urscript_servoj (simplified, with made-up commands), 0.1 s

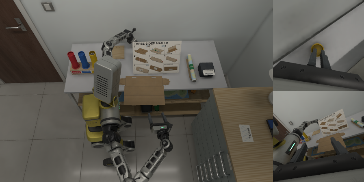R joints 111 75 -96 118 -10 56 -55, 338 -123 373, -9 97 -21, 97 4 -24, 80. L joints 94 91 -118 47 113 -48 -13, 307 788 51, 34 25 -91, 60 -80 0, 14. Torso joints 337. Base. Camera 164 -574 1508, 6 49 -87, 99 -12 0
right: servoj([1.9386, 1.3144, -1.6758, 2.0582, -0.1804, 0.9841, -0.9619])
right: rq_move(70)
left: servoj([1.6402, 1.5949, -2.0606, 0.8224, 1.9651, -0.8378, -0.2290])
left: rq_move(223)
set_torso([0.337])
set_base([0.000, 0.000, 0.0000])

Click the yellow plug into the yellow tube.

left: servoj([1.5832, 1.5456, -2.1093, 0.7603, 2.0966, -0.7941, -0.2878])
set_base([0.000, 0.000, 0.0003])
